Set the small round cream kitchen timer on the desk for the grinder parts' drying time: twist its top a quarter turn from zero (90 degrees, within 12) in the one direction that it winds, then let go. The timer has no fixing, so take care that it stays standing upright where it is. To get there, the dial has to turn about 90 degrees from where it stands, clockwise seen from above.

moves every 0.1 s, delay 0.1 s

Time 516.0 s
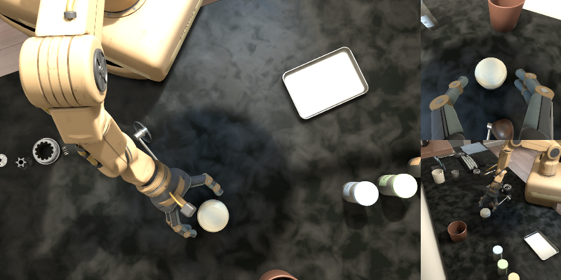C585 R492685234560567456441501420077t500455622i510546623m490546623e458598277

R507506496t500502500i500495500m500495500
R503504498t500503500i500495500m500495500
Rt500504500i500495500m500495500
R501500499t500504500i500495500m500495500
Rt500504500i500495500m500495500
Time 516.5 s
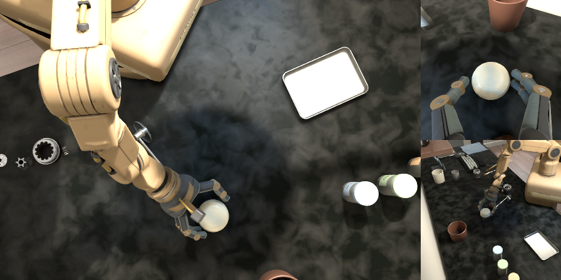C585 R496689231560567456440501420067t500457622i510538623m490538623e460602276

Rt500503500i500495500m500495500
Rt500503500i500495500m500499500
Rt500503500i500495500
Rt500499500i500495500m500501500
Rt500507500i500494500m500493500
Rt500523496i500484497m500482497
Rt500536490i500474493m500472494
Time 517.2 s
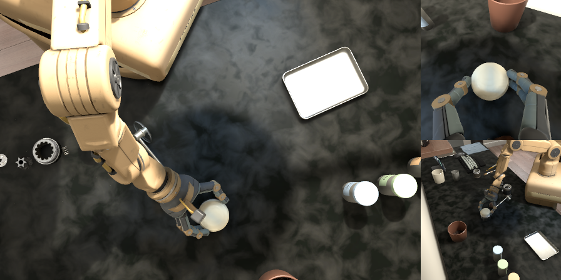C585 R496689231560567456440501420056t500462622i510531623m490534623e460602276

Rt500538487i500471491m500471492
Rt500539486i500469490m500468491
hold
hold
R500505500
R500509500500501500500
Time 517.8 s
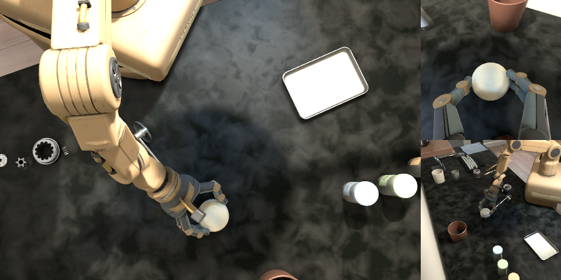C585 R496689231560567456441500420053t500465622i510530623m490533623e460602276

R500509500501505500500
R501509500502510501500
R501509500502515501500
R501509501502518500500
R501509501502519500500
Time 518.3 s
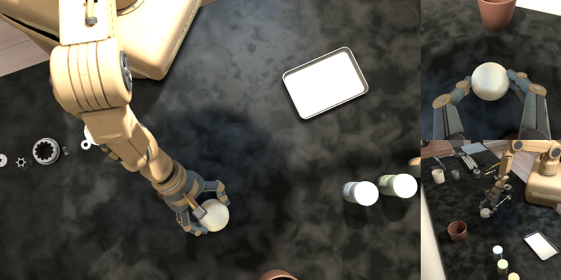C585 R496689231552566446428500430053t500464622i510530623m490533623e464601276

R501509501502519501500
R501509501502520501500
R501509501502520500500
R501509501502520500500
R501509500502520500500
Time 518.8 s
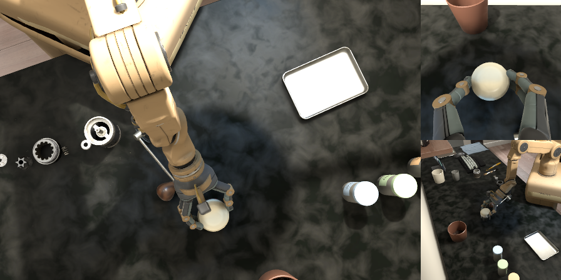C585 R496689231532566433410500456053t500464622i510530623m490533623e474600280

R501509500502520501500
R501508500502520501500
R501508500501519500500
R501508500501519500500
R501508499501520500500
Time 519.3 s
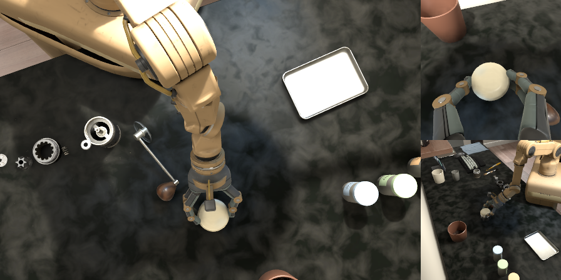C585 R497689232507566426400500491053t500464622i510530623m490533623e485601285

R501508499501520500500
R501508499501520500500
R501508499502520500500
R501508499501520500500
R501508498501519500500
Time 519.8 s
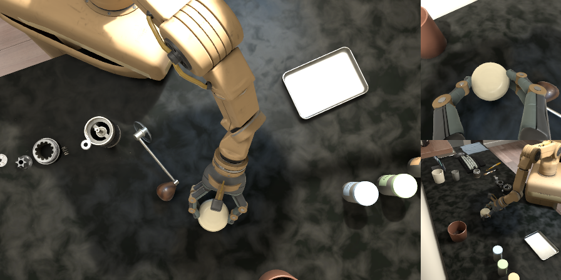C585 R497689232477567429405500530053t500464622i510530623m490533623e493604290

R501508498501519499500
R501508498501519499500
R501508499501517500500
R500508499501513500500
R500508499501507499500
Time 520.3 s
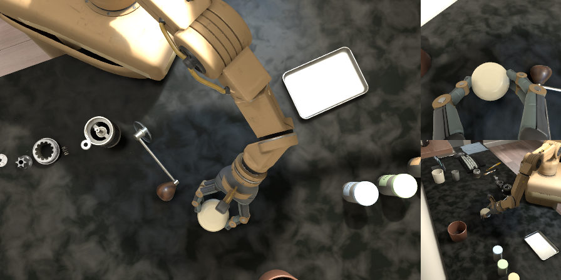C585 R497689232456567440419500559053t500464621i510530623m490533623e496613291

hold
hold
R499505499t500530492i500476494m500476495
R499502499t500511499i500492499m500491499
R499501499t500499500i500501500m500501500
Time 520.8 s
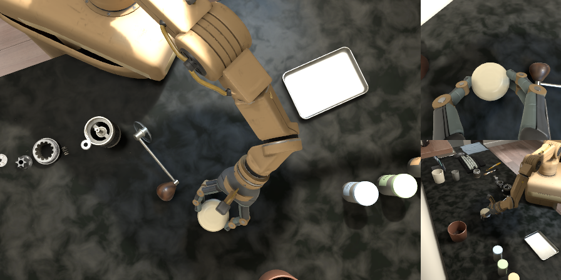C585 R498689232454567442421500562053t500464621i510530623m490533623e496615291

Rt500499500i500501500m500501500
Rt500499500i500502500m500501500
R500501500t500499500i500502500m500502500
R503497503t500495500i500507500m500506500
R506491507t500489500i500515500m500511500
R511482513t500485500i500518500m500515500
